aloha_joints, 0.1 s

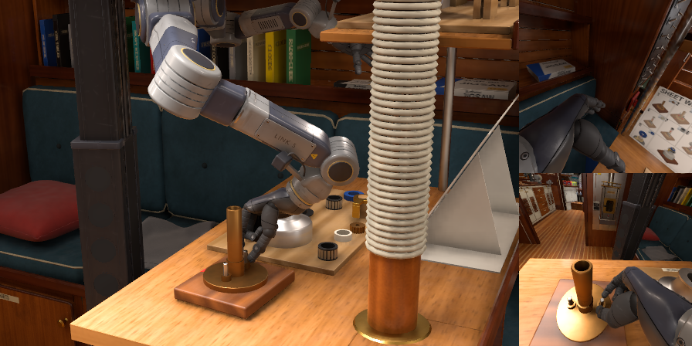R joints 70 74 -119 77 98 -101 -114, 252 -404 922, -34 -34 -87, -71 70 0, 7, tips 15 31 124, 16 63 125, 7 43 73, -10 41 66, -22 40 58. L joints 81 72 -86 117 48 -51 92, 524 250 1155, 41 -58 -71, -82 -57 0, 96, tips 15 12 123, 21 -106 124, 4 -106 125, -13 -107 122, -28 -104 102. Torso joints 702. Base. Camera 376 -1602 1440, -8 95 -29, 100 8 -1
[1.407, 1.254, -1.508, 2.037, 0.833, -0.897, 1.605, 1.00, 0.015, 0.012, 0.123, 0.021, -0.106, 0.124, 0.004, -0.106, 0.125, -0.013, -0.107, 0.122, -0.028, -0.104, 0.102, 1.214, 1.286, -2.072, 1.342, 1.708, -1.763, -1.997, 0.07, 0.015, 0.031, 0.124, 0.016, 0.063, 0.125, 0.007, 0.043, 0.073, -0.010, 0.041, 0.066, -0.022, 0.040, 0.058, 0.702, 0.000, 0.000, 0.000]

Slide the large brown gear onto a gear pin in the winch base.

[1.406, 1.254, -1.509, 2.036, 0.833, -0.897, 1.605, 1.00, 0.015, 0.012, 0.123, 0.021, -0.106, 0.124, 0.004, -0.106, 0.125, -0.013, -0.107, 0.122, -0.028, -0.104, 0.102, 1.195, 1.285, -2.057, 1.337, 1.719, -1.772, -1.980, 0.18, 0.014, 0.021, 0.124, 0.015, 0.073, 0.125, 0.007, 0.043, 0.074, -0.010, 0.040, 0.066, -0.021, 0.040, 0.059, 0.702, 0.000, 0.000, 0.000]
